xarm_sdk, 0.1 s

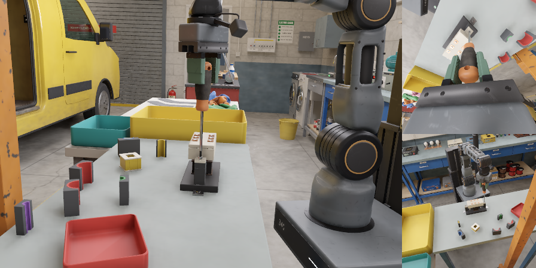R 402 -7 248, -1 0 -100, 78 62 -1, 31. Base. Camera 535 723 298, -17 -96 -22, -98 17 4
arm.set_servo_cartesian([402.4, -7.2, 247.9, -179.6, -0.6, 128.3])
arm.set_gripper_position(284)
base.move(0.0, 0.0, 0.0)

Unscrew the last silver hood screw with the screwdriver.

arm.set_servo_cartesian([402.9, -7.7, 244.8, -179.7, -1.1, 154.8])
arm.set_gripper_position(0)
